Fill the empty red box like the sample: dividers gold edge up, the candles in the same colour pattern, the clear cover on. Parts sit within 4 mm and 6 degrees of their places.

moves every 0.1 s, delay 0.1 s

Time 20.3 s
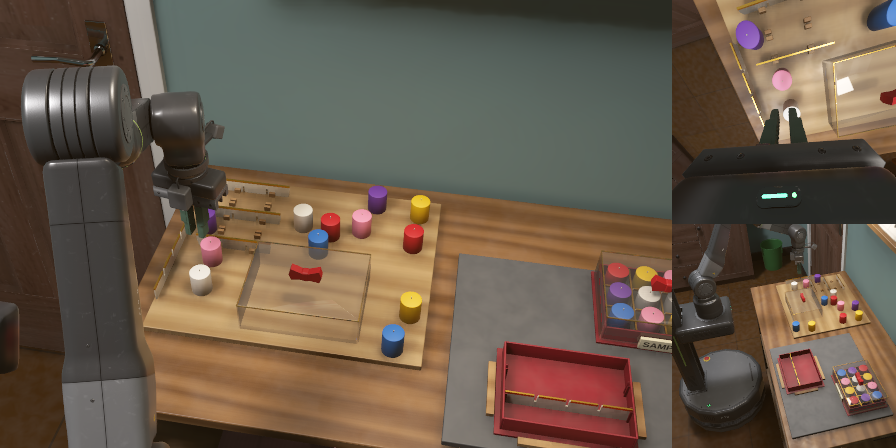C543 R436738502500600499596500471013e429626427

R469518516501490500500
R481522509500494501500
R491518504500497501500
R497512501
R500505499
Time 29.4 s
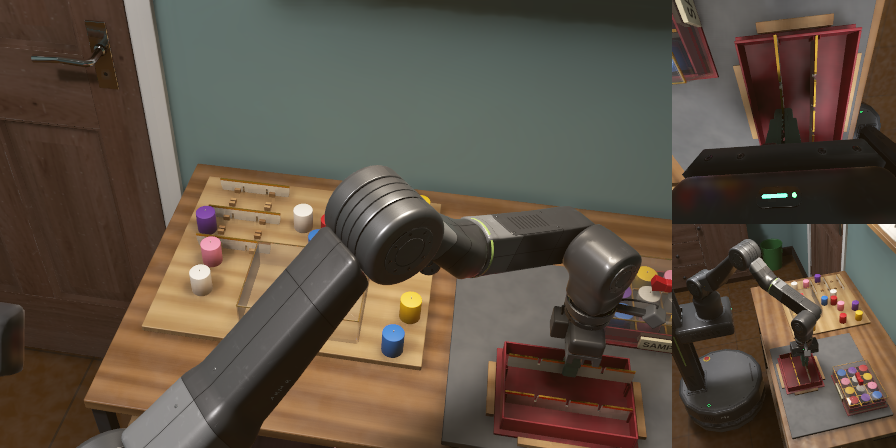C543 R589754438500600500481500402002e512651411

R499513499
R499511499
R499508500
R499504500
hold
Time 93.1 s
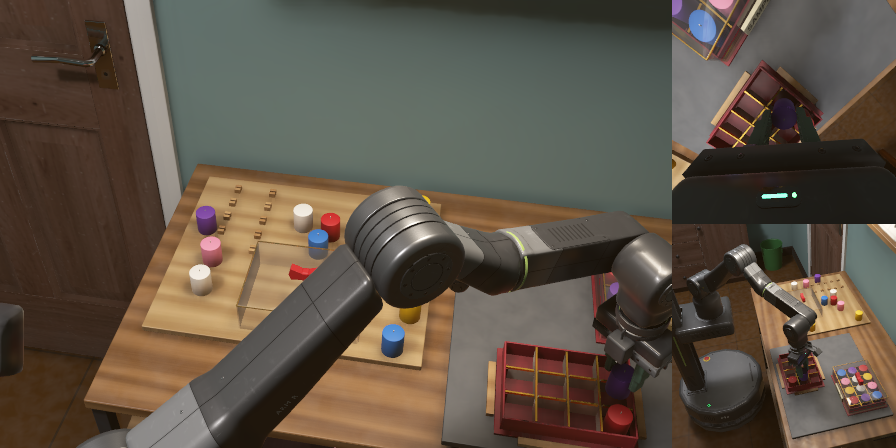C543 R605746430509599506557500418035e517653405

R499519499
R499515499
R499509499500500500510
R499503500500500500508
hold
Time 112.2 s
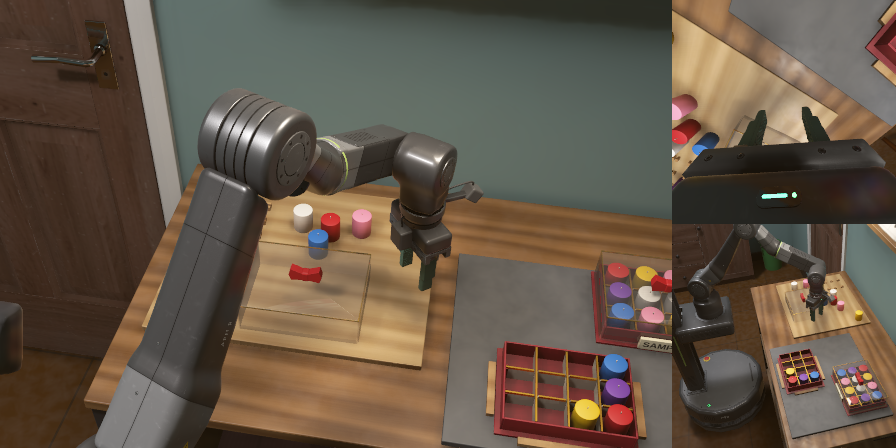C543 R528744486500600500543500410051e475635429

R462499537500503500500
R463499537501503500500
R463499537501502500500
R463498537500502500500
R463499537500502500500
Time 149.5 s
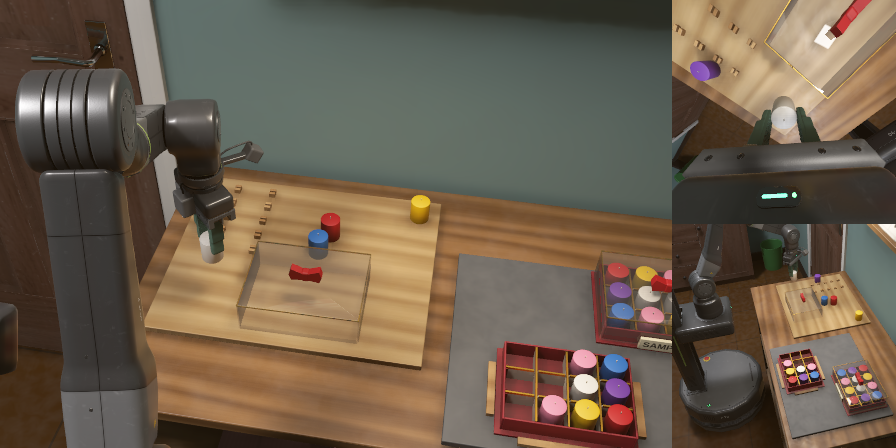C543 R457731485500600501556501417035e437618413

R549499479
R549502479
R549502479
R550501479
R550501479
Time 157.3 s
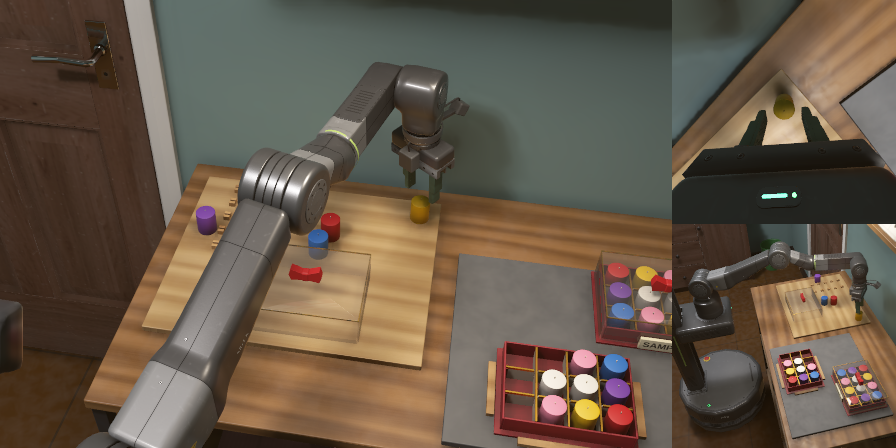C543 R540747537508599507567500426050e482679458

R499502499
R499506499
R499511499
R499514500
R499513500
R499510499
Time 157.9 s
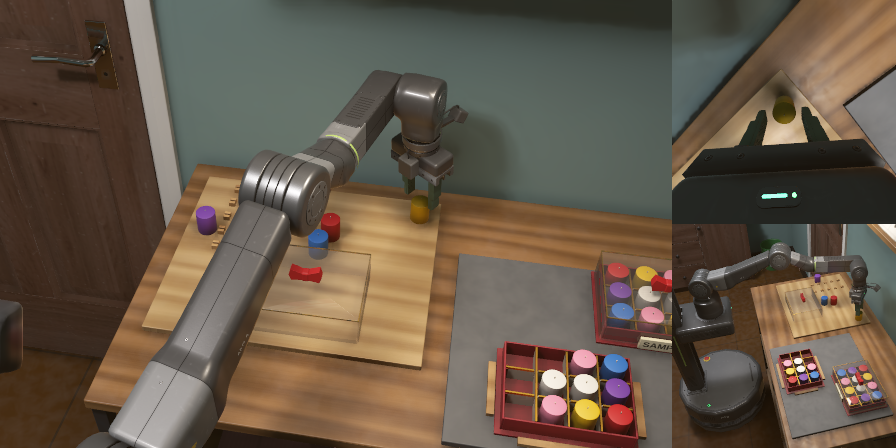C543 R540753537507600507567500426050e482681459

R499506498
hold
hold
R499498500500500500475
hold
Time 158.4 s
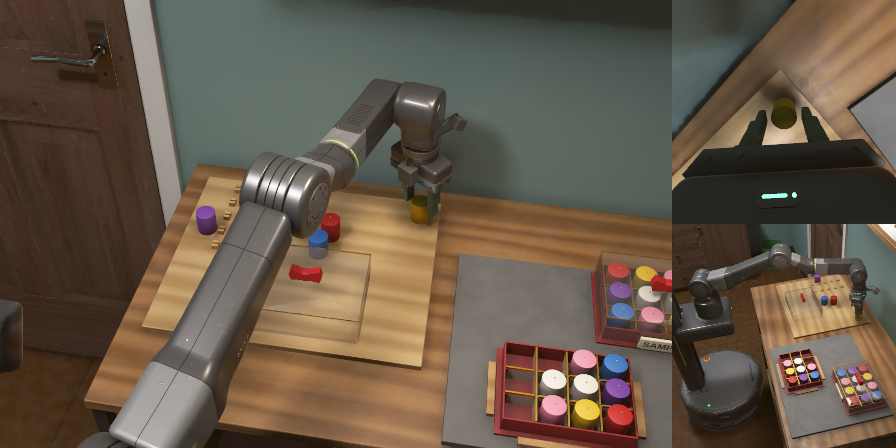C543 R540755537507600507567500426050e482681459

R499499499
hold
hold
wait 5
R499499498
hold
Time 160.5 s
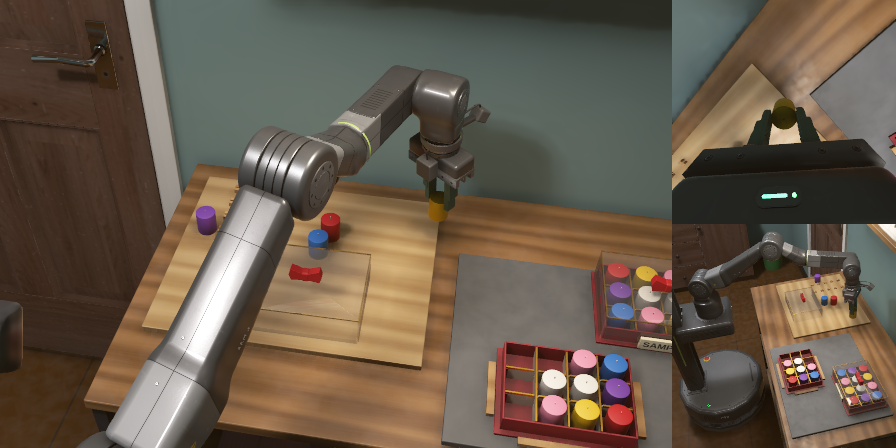C543 R551741515508599507565500424035e485659445

R521498453500502500500
R521498453500502500500
R521498453500502500500
R521498453500502500500
R521498453499502500500
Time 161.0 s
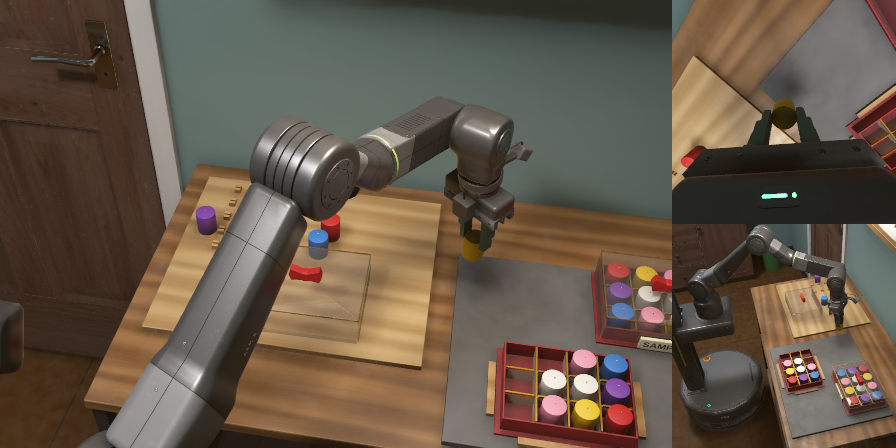C543 R562740492508599507562501422035e491647431

R521499453499502499500
R521499454500502499500
R521498453500502500500
R521498453500502500500
R520500454500502500500
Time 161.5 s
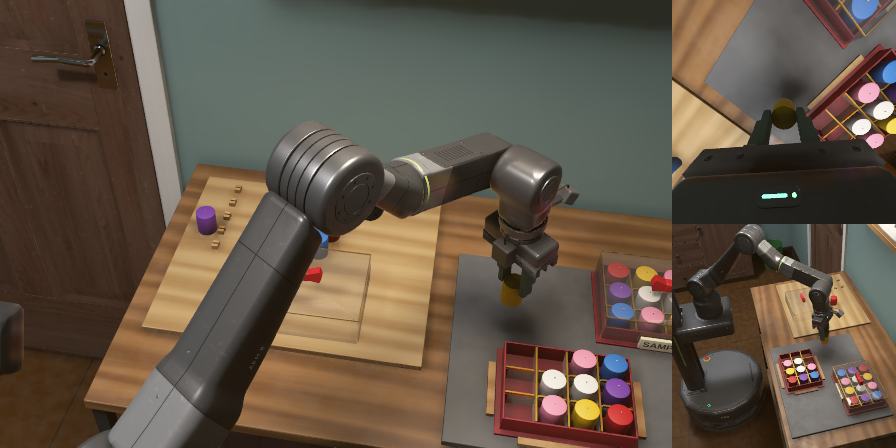C543 R574740466508599507559500419035e497642418

R520500457500502500500
R517502464
R512504472499501500500
R507506482
R503506490
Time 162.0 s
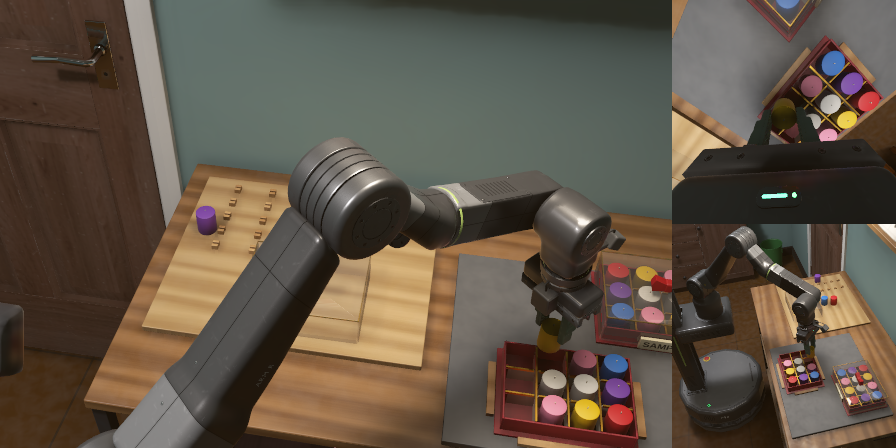C543 R584742446508600506557500418035e503641411

R500503496
hold
hold
R499505500
R499513500
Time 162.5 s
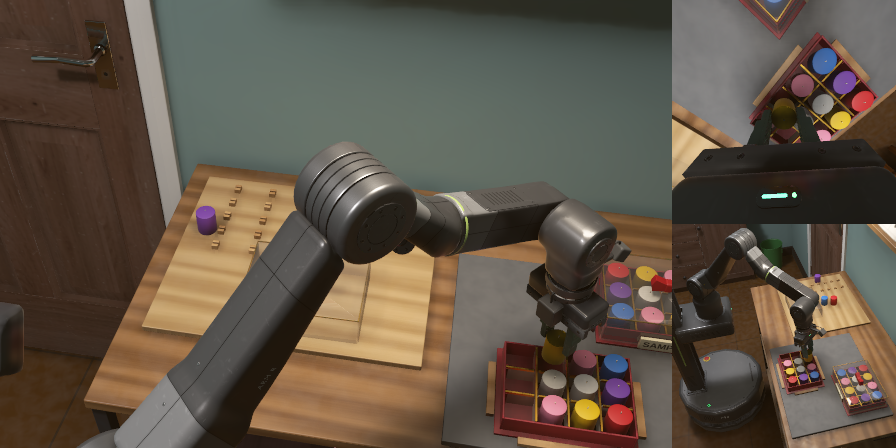C543 R584744445508600506557500418035e503642411

R499518500
R499519499
R499515499501500499500
R499509499501500499510
R499504499500500500508
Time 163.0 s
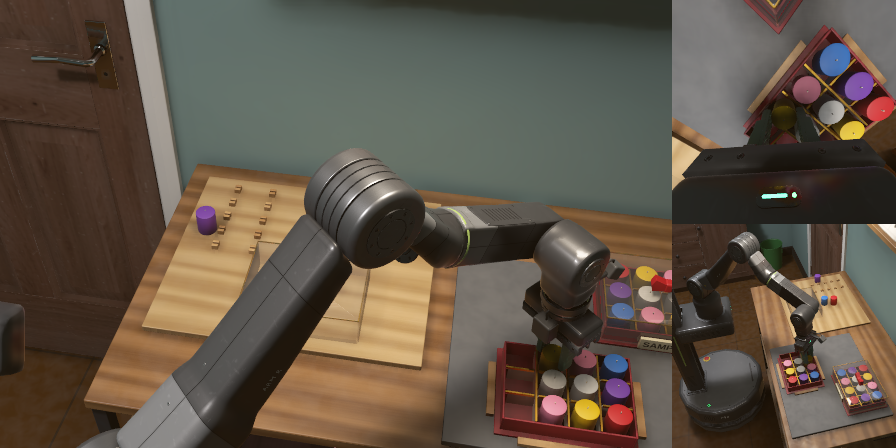C543 R584754445509599506557500418035e506645412

hold
R499499500
hold
hold
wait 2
R499493499
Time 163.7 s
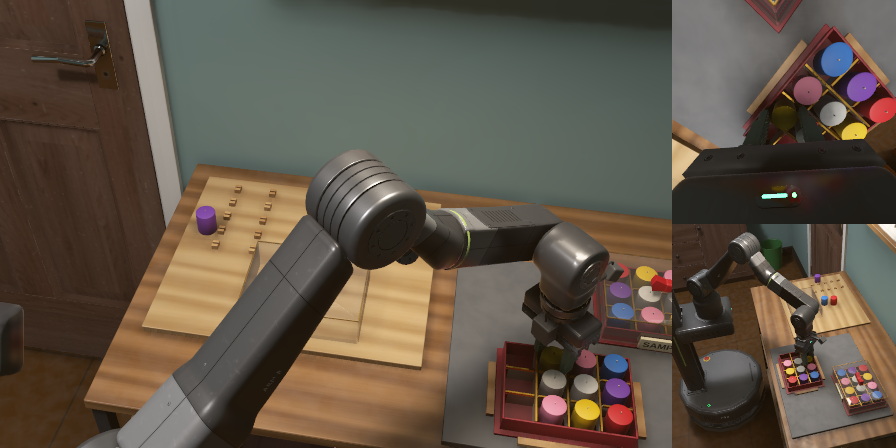C543 R584754445508599506557500418043e506646413

R498486500
R492482504
R484481510
R473486519499499500500
R464492526499498501508
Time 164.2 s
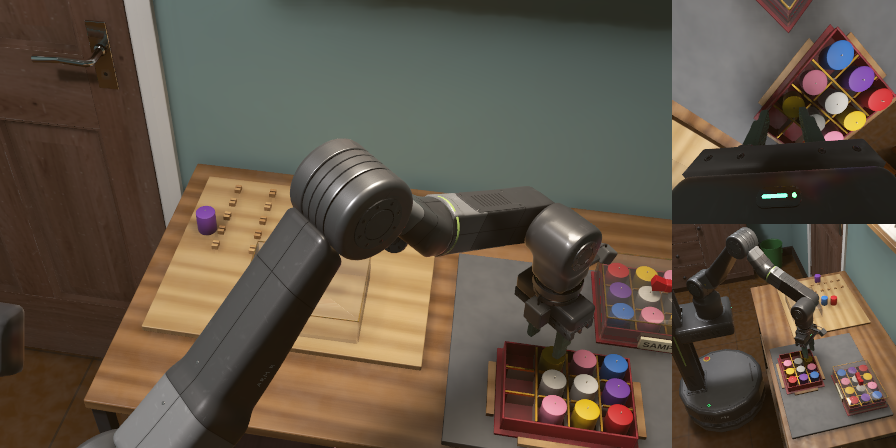C543 R577746450508599505557500418043e500641413

R459496529
R458497529500499501500
R458498530499498502500
R458498530
R458498529500498501500
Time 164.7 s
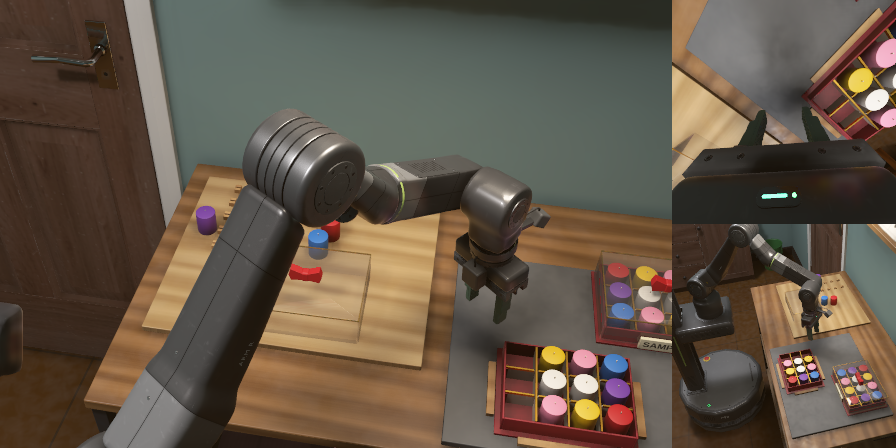C543 R552745469506600504560500420051e487636420

R458498529500498501500
R458499530499498501500
R458498530499498501500
R457498530
R457498530500499502500
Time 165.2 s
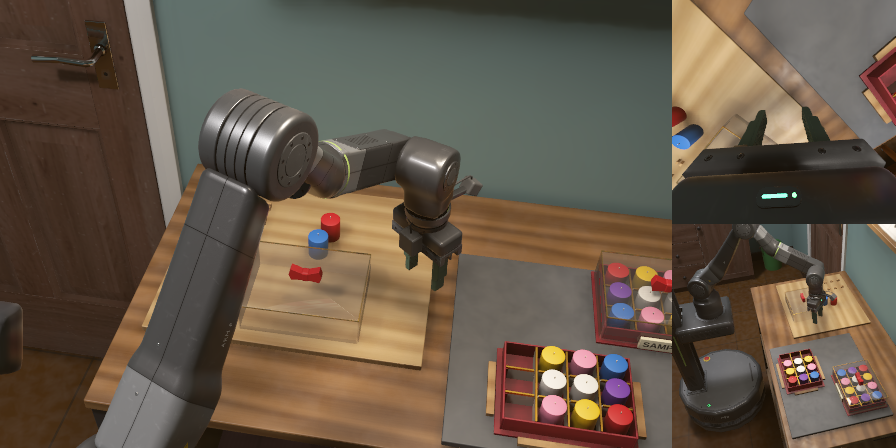C543 R532744484505600503562499422051e475634427

R458499530499498502500
R458499529499498501500
R458498530500498501500
R458498529500498502500
R460500528
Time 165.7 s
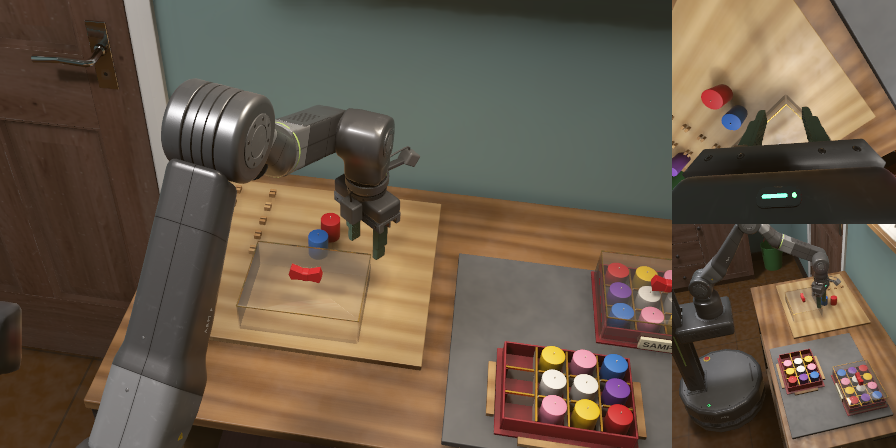C543 R508744501502600501565500424051e464636435

R462501528499499501500
R467503523499498501500
R474504518
R484505510
R492506505
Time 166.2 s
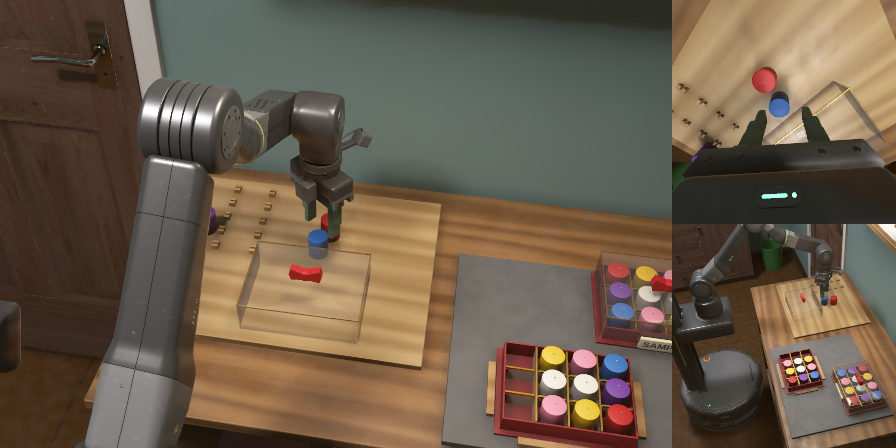C543 R492747513501600500567500425051e457640441

hold
R499501500
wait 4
R500499499
hold
hold
R501504499
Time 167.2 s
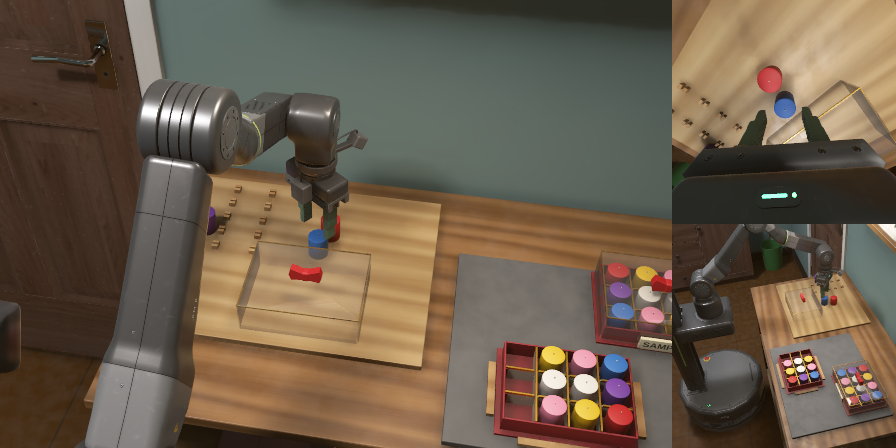C543 R492747513500600500567500425051e457640442

R501509498
R500513498
R500515499
R500512499
R500508499
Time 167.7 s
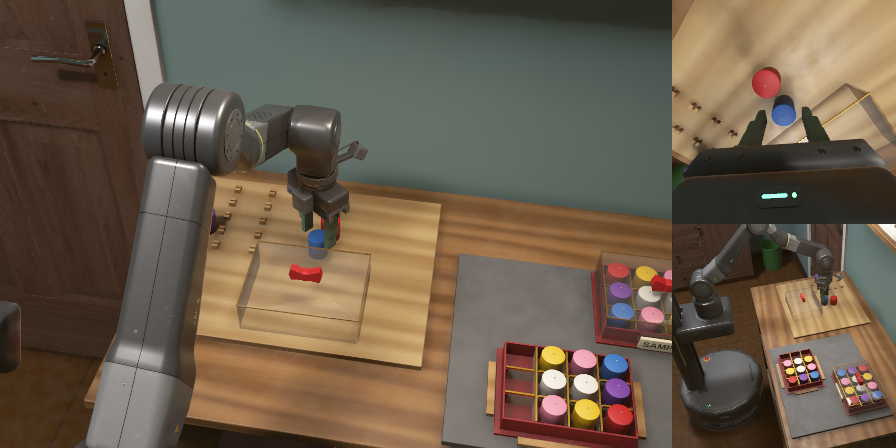C543 R492754513500600500567500425051e457643444

hold
hold
R499499500500500500474
hold
hold
R500499499
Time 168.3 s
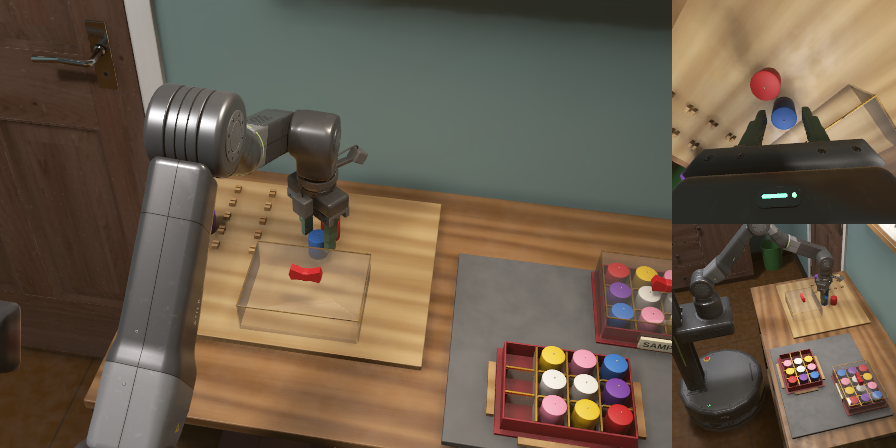C543 R492755513500600500567500425041e457644445

hold
hold
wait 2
R500492499
R500483499
R501470497
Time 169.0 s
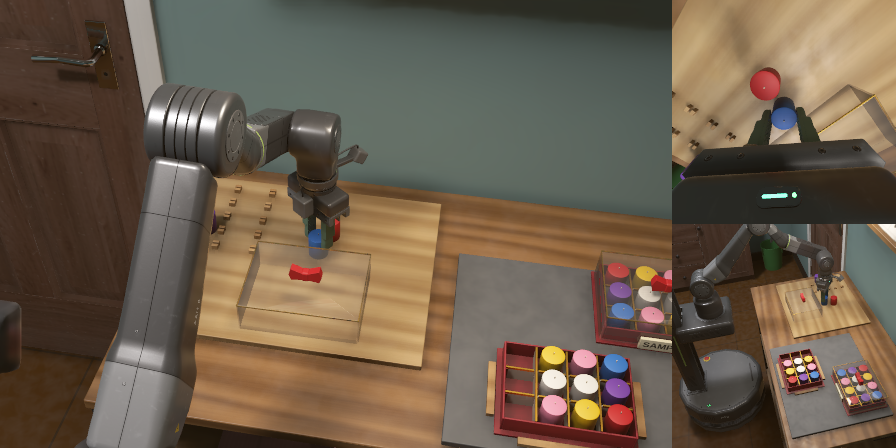C543 R492753513500600500567500425035e457642444

R504462494
R513464483
R523473472500501500500
R531484463500502501500
R535493459499502500500
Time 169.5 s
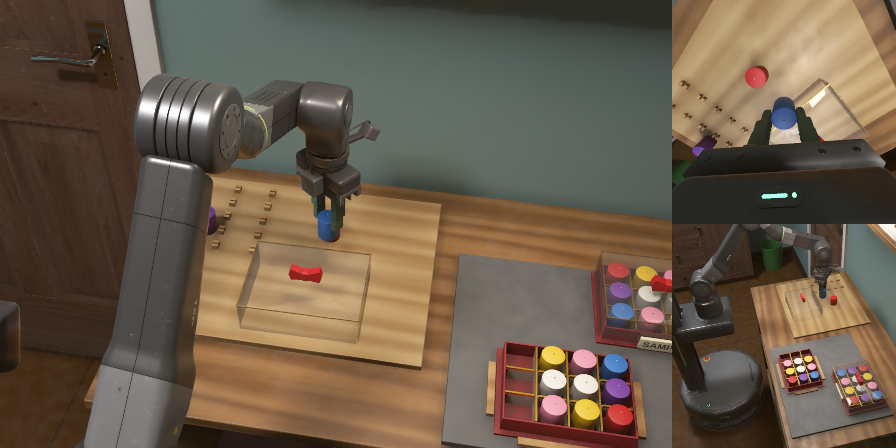C543 R502736502500600501566501424035e460632432

R536499457499502500500
R535500457
R536499457500502499500
R536500458500502499500
R535500458500502500500
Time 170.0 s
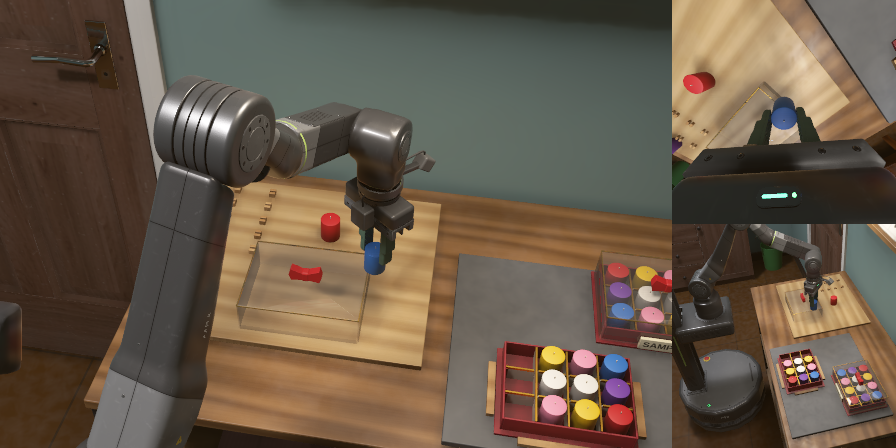C543 R520736481500600500563500422035e469628421

R535500457
R535500457500502499500
R535500458
R535499458499502500500
R535499458499502500500
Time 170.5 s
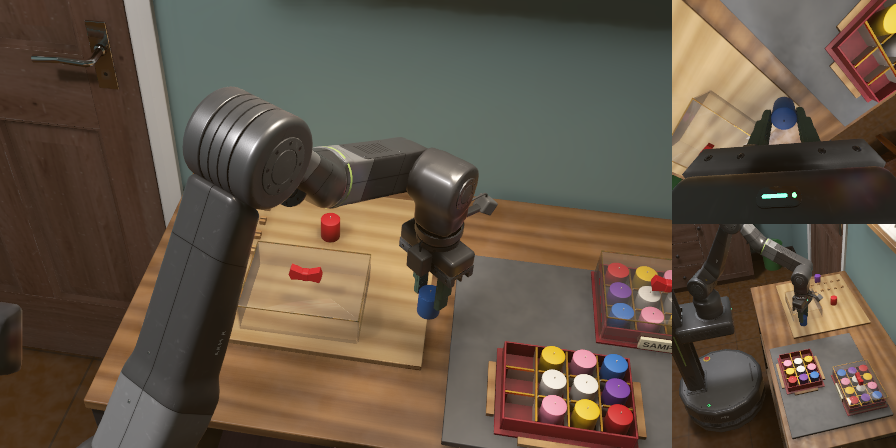C543 R540737457500600501561500420035e479626411

R535500458500502499500
R535500458500502499500
R534501458
R533503460500501500500
R527508466500502500500
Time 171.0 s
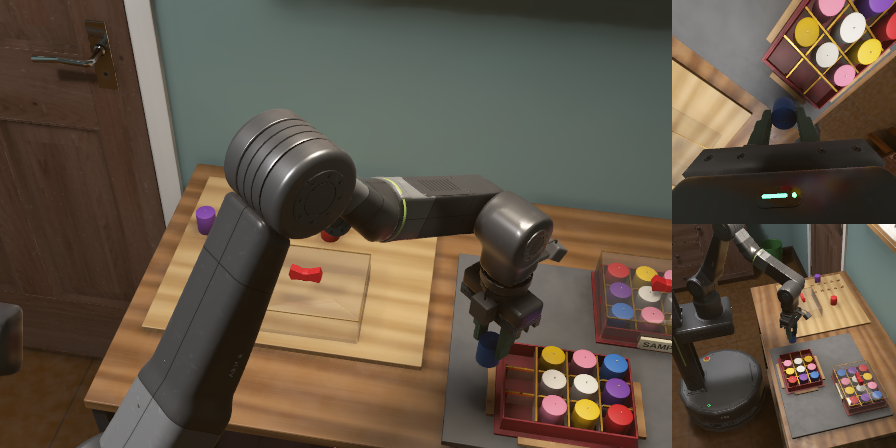C543 R560738434500600500558500419035e490628403

R521512474
R511512485
R504510494
R500505498
hold
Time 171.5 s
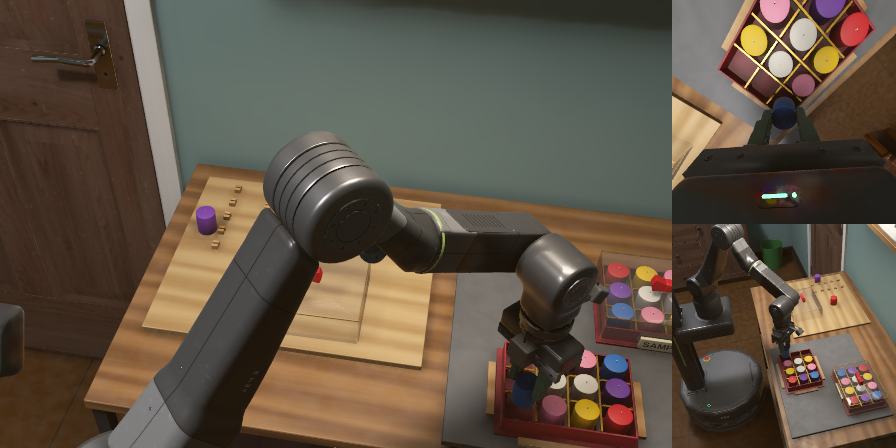C543 R569744425500600500557500418035e496632401

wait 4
R498499500
hold
R499499500
hold
R499499500
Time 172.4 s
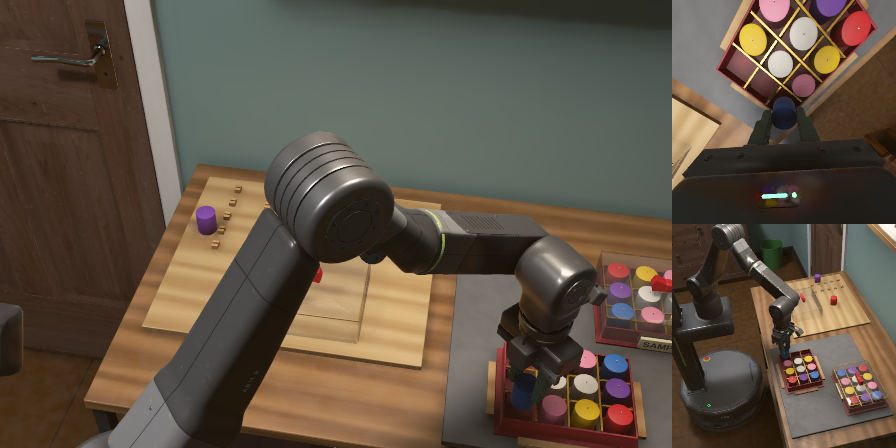C543 R568744425500600500557500418035e496632401

R499500500
R498505500
R498512499
R499518499
R499520499
R499515500
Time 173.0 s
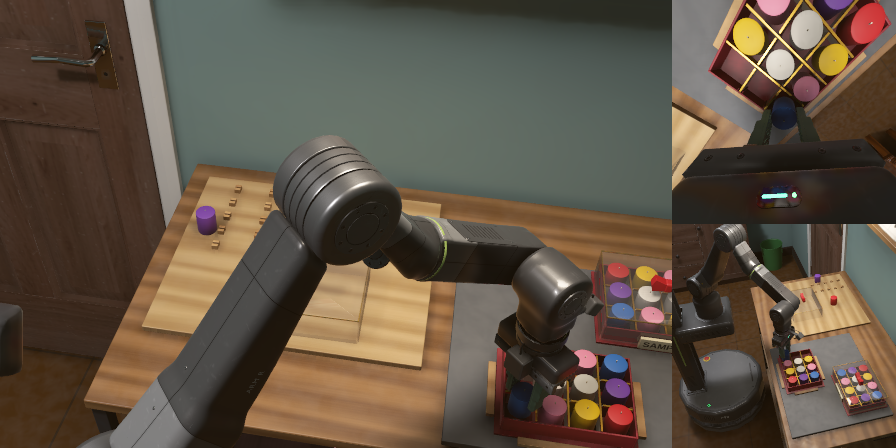C543 R568752425500600500557500418035e499635403

R499509500500500499510
R499503499500500500509
R499500499
hold
hold
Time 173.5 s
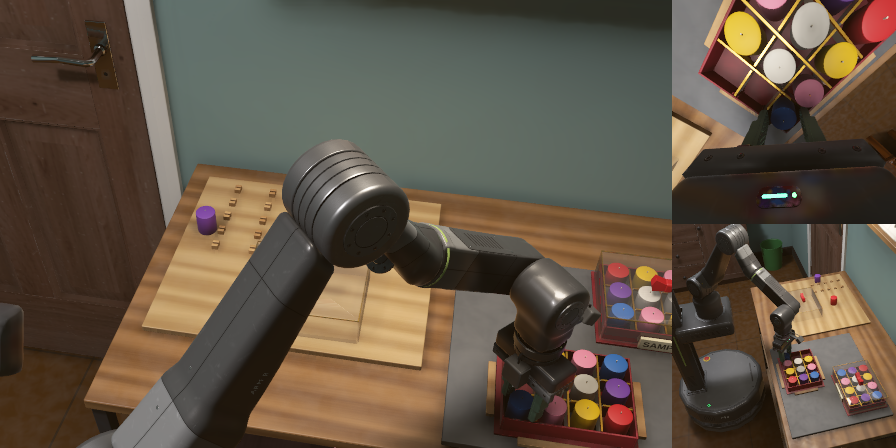C543 R568754425500600500557500418044e500636404

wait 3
R499492500
R498484500
R493475504
R486470510
R473474520
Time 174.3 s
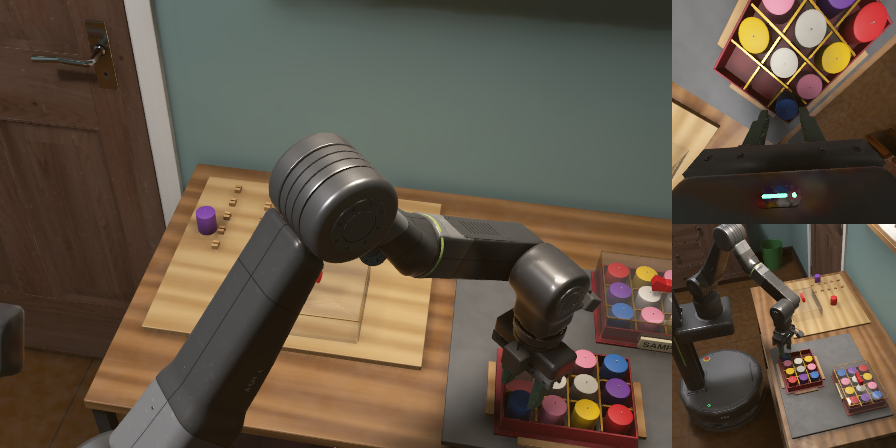C543 R565744427500600500557500418044e494631402

R463483529500500500507
R458491533
R458496534
R457498534
R457499533
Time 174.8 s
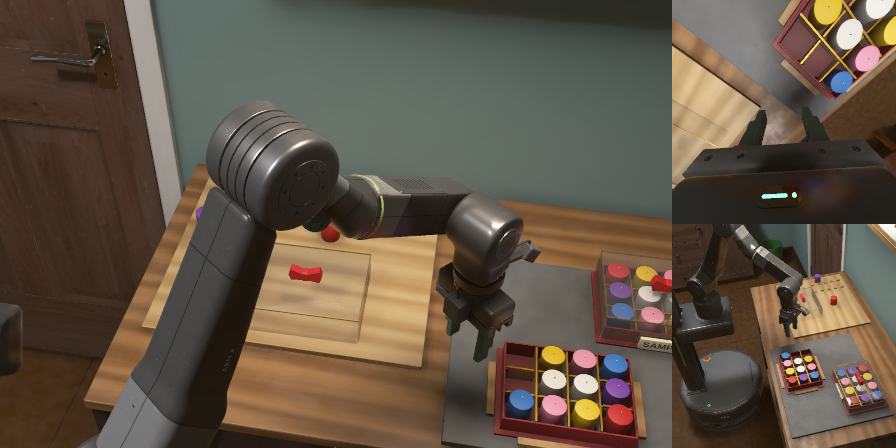C543 R541740447500600500557500418051e480625407

R457498533
R457498534
R457498534
R457498533
R457498533
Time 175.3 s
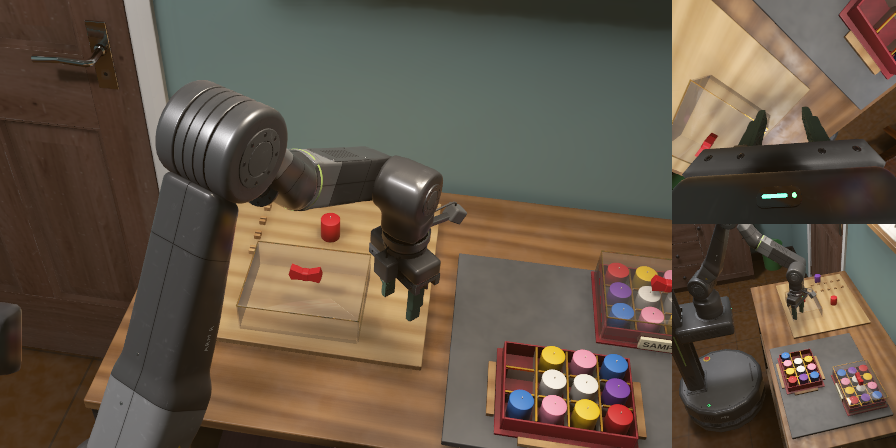C543 R520739464500600500557500418051e468623414

R457498534
R457498534
R458498533
R458498533
R458498533
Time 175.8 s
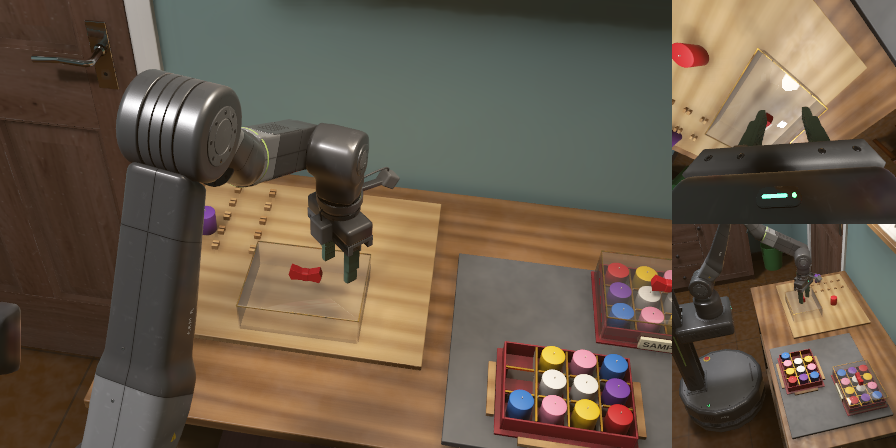C543 R496738483500600500557500418051e457624421

R457499533
R457498534
R458498534
R458499533
R458498533
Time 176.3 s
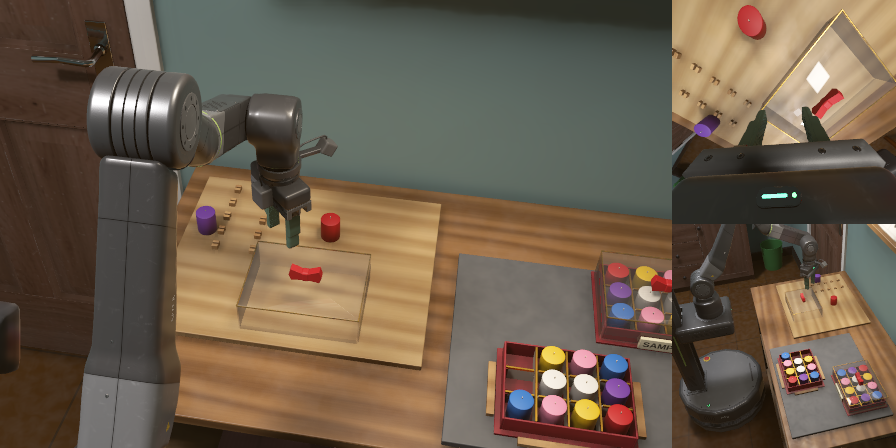C543 R470738504500600500557500418051e446628430

R458498533
R458498533
R458499533
R459503533
R462508531
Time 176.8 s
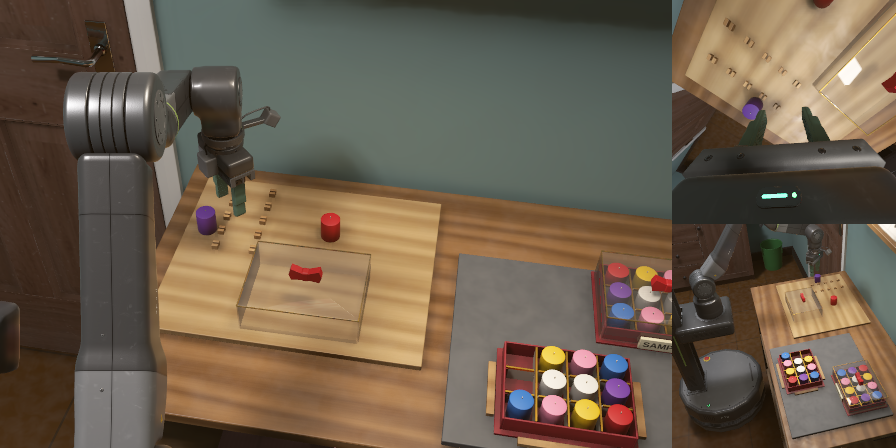C543 R447739523500600500557500418051e435636440

R471516523
R481521515
R490518507
R497511502
R500505499
